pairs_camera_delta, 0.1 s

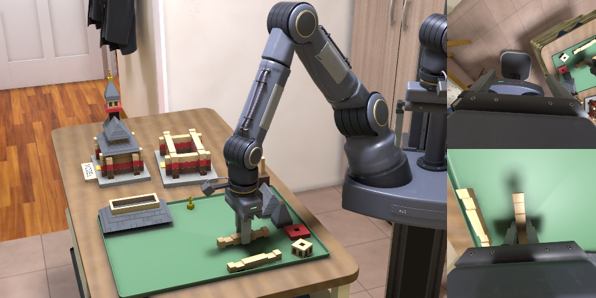R 47 208 1488, 2 91 42, -40 -38 84, 18. L 417 -13 1254, 2 91 42, -97 -9 23, 110. Base. Camera 838, -1 -91 -42

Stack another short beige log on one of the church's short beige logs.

R: position x=-6 y=-24 z=+4 rotation rx=+0.0 ry=+0.2 rz=+0.1 grip=-10 | L: position x=+0 y=+0 z=+0 rotation rx=-0.1 ry=+0.0 rz=+0.1 | base forward=+0 left=+0 turn_left=+0.0
